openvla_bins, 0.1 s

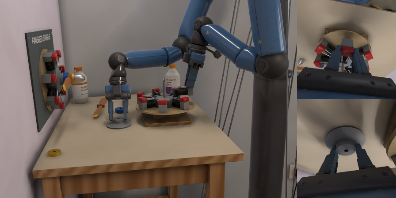R -116 70 1213, 3 98 -20, 100 -3 -2, 45. L 162 -62 1248, -20 95 22, 8 24 -97, 30. Base. Camera 396, -4 -97 -25

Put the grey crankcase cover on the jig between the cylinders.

128 128 128 128 128 128 97 129 129 128 129 127 128 0 128 128 128
